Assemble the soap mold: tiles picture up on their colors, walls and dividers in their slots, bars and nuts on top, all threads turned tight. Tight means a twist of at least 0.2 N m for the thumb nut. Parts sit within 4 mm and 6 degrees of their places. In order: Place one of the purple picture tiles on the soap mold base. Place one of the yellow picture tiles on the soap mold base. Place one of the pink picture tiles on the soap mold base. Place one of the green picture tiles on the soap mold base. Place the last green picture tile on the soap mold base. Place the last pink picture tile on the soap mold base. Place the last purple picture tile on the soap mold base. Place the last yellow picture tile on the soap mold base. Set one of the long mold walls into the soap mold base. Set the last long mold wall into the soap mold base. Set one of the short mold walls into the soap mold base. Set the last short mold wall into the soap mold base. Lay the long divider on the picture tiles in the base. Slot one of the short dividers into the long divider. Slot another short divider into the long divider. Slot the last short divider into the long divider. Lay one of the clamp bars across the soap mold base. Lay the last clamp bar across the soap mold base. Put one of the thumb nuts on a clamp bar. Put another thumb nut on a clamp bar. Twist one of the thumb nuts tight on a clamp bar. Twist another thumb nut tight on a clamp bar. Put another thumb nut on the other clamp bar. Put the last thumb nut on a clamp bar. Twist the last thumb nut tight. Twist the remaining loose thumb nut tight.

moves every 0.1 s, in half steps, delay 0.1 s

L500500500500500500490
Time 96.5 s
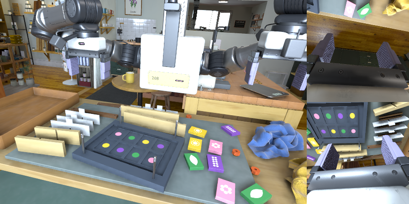C523 R454540387500600500402500522094e396508444 L572530351500600500598500479094e633497404

R493500502 L499508504500506500500
R480500506 L496520507500514500500
R460500517 L494542516500528500500
R436500525 L490566526500544500500
R423500530 L486586533500558500500
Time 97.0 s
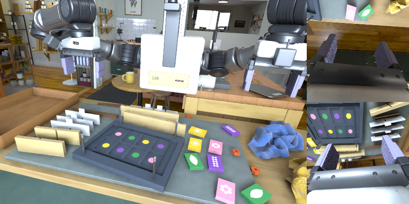C523 R445540390500600500402500522094e391511450 L571539355500600500591500459084e636502403

R419500531 L482598538500568500500e518540492
R433500525 L482606540500572500500e515540492
R455500516 L482608543500572500500e510540490
R479500508 L483606542501572501500
R492500503 L482604540501574501500
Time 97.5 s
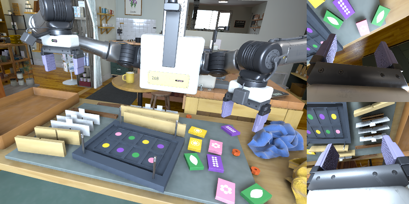C523 R430540396500600500402500522094e385515461 L566568366500600500545500411084e639513400

L482604540500572500500
L483602539500568500500e492540482
L486590533500560500500e491532483
L488574525500546500500e488532483
L494558516500528500500e490524488
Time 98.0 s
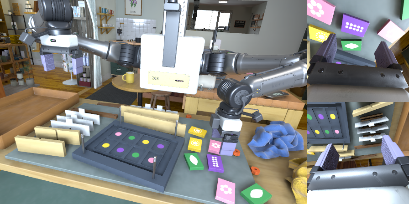C523 R430540396500600500402500522094e385515461 L561593375500600500487500401084e637524395

L498544509500512500500
L499526501
hold
hold
hold
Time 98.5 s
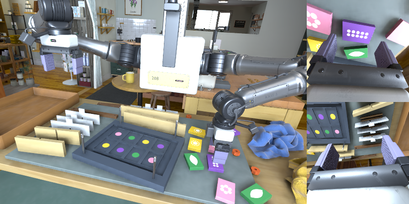C523 R430540396500600500402500522094e385515461 L561600376500600500482500402084e636527394

L503502500
L503512500
L501524501
L501534501
L501540501
L500536500
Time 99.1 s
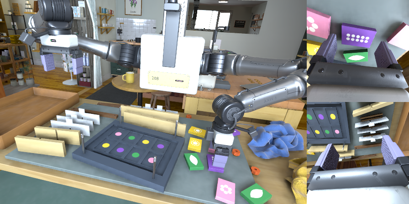C523 R430540396500600500402500522094e385515461 L561606376500600500482500402084e635531393

L500526500499500501480
L500514500
L500506500
L500502500
hold
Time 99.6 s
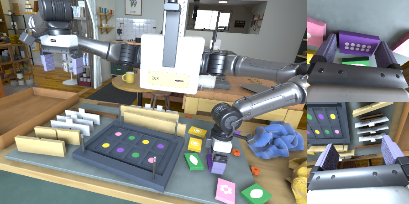C523 R430540396500600500402500522094e385515461 L561611376500600500482499402082e635533393

L500500500501500501486
hold
hold
hold
L500482500
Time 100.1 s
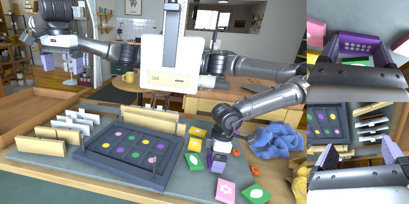C523 R430540396500600500402500522094e385515461 L561611376499600500482500402072e635533393

L494464500
L477448501499502499500
L453444503501504499500e465464482
L424460506501506499500e432470464
L400484508500506500500e409482454
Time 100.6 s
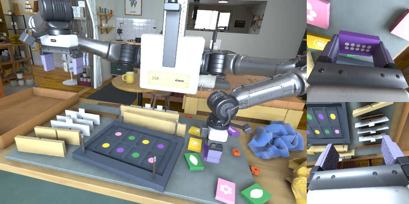C523 R430540396500600500402500522094e385515461 L551599377500600500479500402072e628526389

R500500500 L389496511500508500500e393496453
L384498510500508500500e391498459
L384500510499508501500e387502466
L384498510499508501500e387504475
L383498509500508500500e388502483
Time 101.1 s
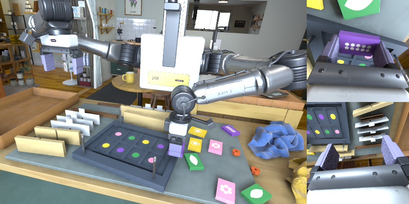C523 R430540396500600500402500522094e385515461 L520598380500600500472500404072e597526379

L384500510501508501500e386508490
L384498510500508503500e391510497
L386498509499508501500e390512504
L391500508500508500500e394512511
L403500508500506500500
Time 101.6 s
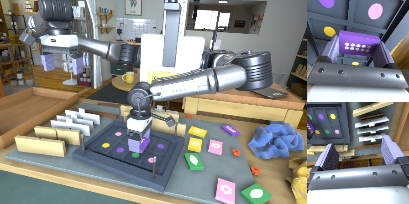C523 R430540396500600500402500522094e385515461 L488598383500600501465501406072e566528379

L427504506499506501500
L453512503
L479522499
L496526499
L500516500
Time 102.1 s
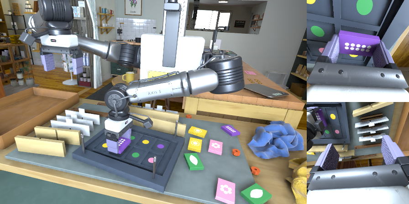C523 R430540396500600500402500522094e385515461 L476602383500600500462500407072e555533381

hold
hold
L501500499
hold
hold
L501500501
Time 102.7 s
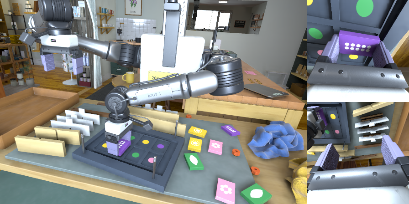C523 R430540396500600500402500522094e385515461 L477603383500600500462500407072e555533381

L503502503
hold
L501502499
L501504499
L500506500
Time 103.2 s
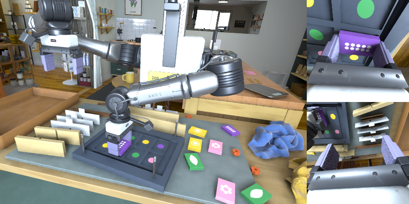C523 R430540396500600500402500522094e385515461 L477604384500600500462500407072e555534381

L499508501
L500508500
L500506500500500500510
L500502500500500500504
hold
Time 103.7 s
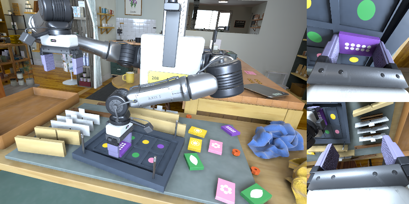C523 R430540396500600500402500522094e385515461 L477605384500600500462500407072e555535381

hold
hold
hold
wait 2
L500482500
L501462499e504472501
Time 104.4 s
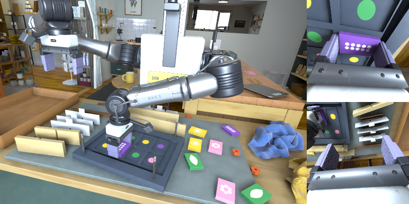C523 R430540396500600500402500522094e385515461 L477604384500600500462500407076e555534381

L508436500e513454501
L521418506500500500508
L550414514
L580422520501498499500
L604446526501496499500e600452495
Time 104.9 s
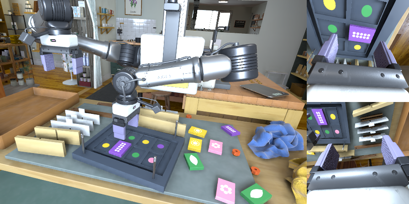C523 R430540396500600500402500522094e385515461 L488583386500600500463500407084e567520380

L619470531500496500500e613464498
L626484532501496499500e616476504
L624490531501496499500e618484511
L623494532501496499500
L623504532501496499500
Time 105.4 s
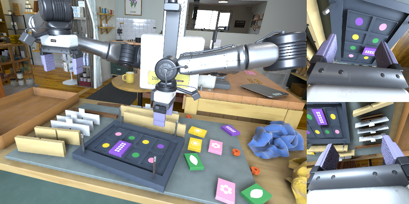C523 R430540396500600500402500522094e385515461 L521578395500600500466500406084e599514382

L621526531501496499500
L617548529501496499500e612532530
L593566526e586536525
L564574519500498500500
L534578510
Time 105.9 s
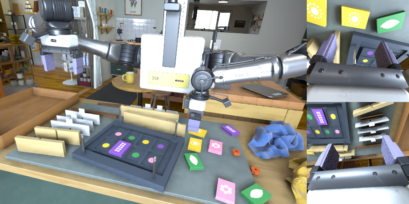C523 R430540396500600500402500522094e385515461 L548591402500600500469500405084e625523388

L513574504
L503560500
L500538500
L500518500
hold
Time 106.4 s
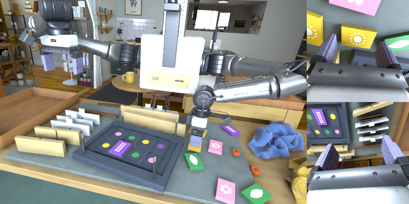C523 R430540396500600500402500522094e385515461 L549605402500600500469500405084e625532387

hold
hold
L500512500
L500522500501500499500
L499524501
L500520500500500500480
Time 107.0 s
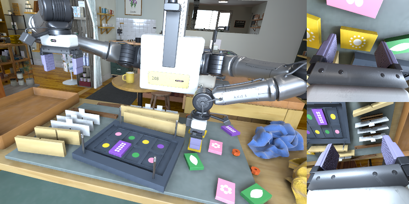C523 R430540396500600500402500522094e385515461 L549608402500600500469501405084e624534386

L501514501
L500508500
hold
L500500500
L500500500500500500490
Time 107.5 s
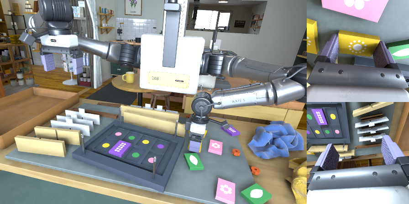C523 R430540396500600500402500522094e385515461 L549611402500600500469500405073e624536386

hold
hold
hold
L500482500
L500460500e506472505
L501436499e507456510
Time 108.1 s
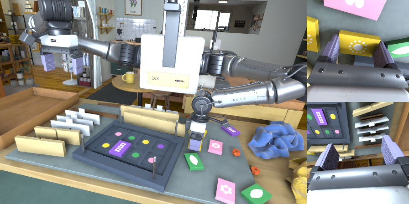C523 R430540396500600500402500522094e385515461 L549607402500600500469500405072e624533386

L500420500e510444512
L493412499
L483412498
L460414493
L436422490500502500500
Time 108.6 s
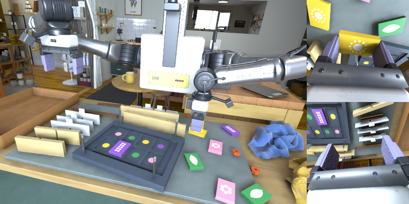C523 R430540396500600500402500522094e385515461 L545583402500600500469500405072e623518389

L410442485e414454478
L393464483500502500500e394466473
L386488485500504500500e384486472
L386506485e386504476
L386516482499502501500e389512482
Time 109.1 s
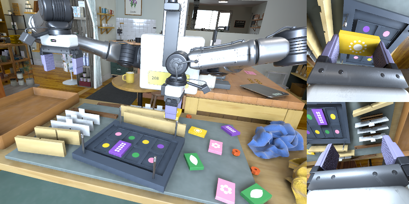C523 R430540396500600500402500522094e385515461 L517575398501600501467501406072e595511382

L386516482499502501500e391514489
L386516482499504501500e392518496
L386518482e394522503
L388522483499502501500e394526508
L389528482499502501500e397530514
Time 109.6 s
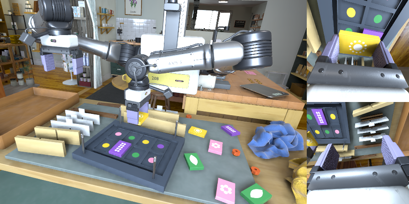C523 R430540396500600500402500522094e385515461 L485579393501600500465501407072e564516381

L395550481499504501500e400546517
L406570484e409558519
L430582487499502501500e430562517
L454582490e452558513
L479566494e475544507
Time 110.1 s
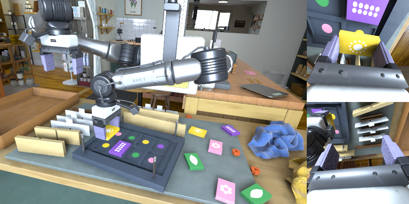C523 R430540396500600500402500522094e385515461 L463597390500600500462501407072e542531386

L496544496e490526502
L503522497
hold
L501500499
hold
hold
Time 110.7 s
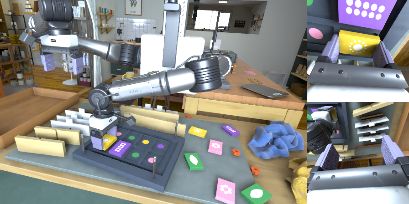C523 R430540396500600500402500522094e385515461 L462603389500600500462500407072e541534386

L501502501
L500504503500500497500
hold
L500504500
L501506499
L500508500
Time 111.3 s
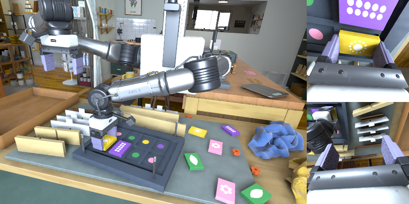C523 R430540396500600500402500522094e385515461 L462604389501600500462500407072e540535387

L500506500
L500506500500500500510
L500504500500500500504
hold
hold
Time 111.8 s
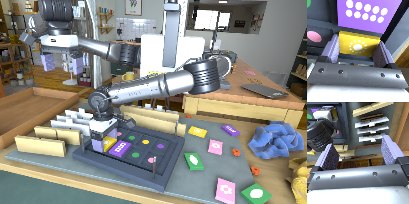C523 R430540396500600500402500522094e385515461 L462605389501600500462500407077e540536387

hold
hold
hold
hold
L500482500
L501462499
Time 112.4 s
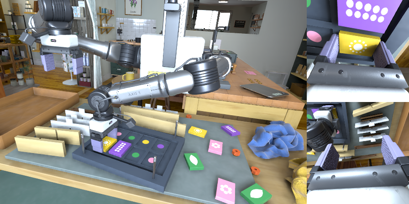C523 R430540396500600500402500522094e385515461 L462604390501600500462500407076e540535387

L507438495
L518420492500500500508e524446495
L540418480
L563428471
L586454463500502500500
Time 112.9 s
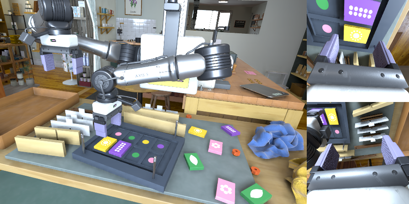C523 R430540396500600500402500522094e385515461 L471584386501600500462500407084e551523384

L600478457e602478475
L607494455e604488479
L606498453e604494485
L606498453e606496492
L607498452500502500500e603498497
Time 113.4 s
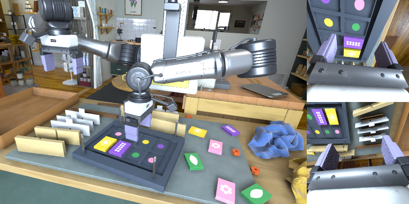C523 R430540396500600500402500522094e385515461 L499581373501600499461500408084e579519379

L607498452e601502503
L606498453e598502509
L606498453e594504513
L606500453501500499500e593506518
L606514453e587514521
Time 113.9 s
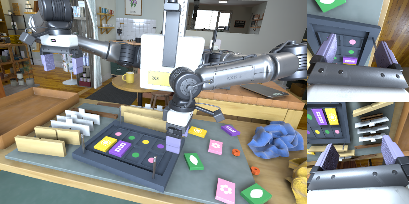C523 R430540396500600500402500522094e385515461 L529581360500600500461500408084e607520382

L606532453500502500500e583526522
L604552455e573534521
L596570458e563540520
L578576466500500500500e546542515
L557574477e527536509
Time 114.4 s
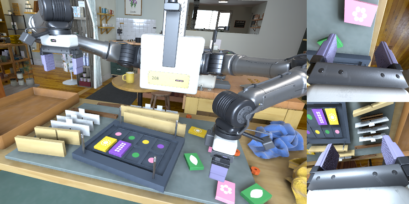C523 R430540396500600500402500522094e385515461 L556596349500600500460500409084e625530387

L529558486e513528504
L511538494e503520500
L503518497e499508499
Le500500500
hold
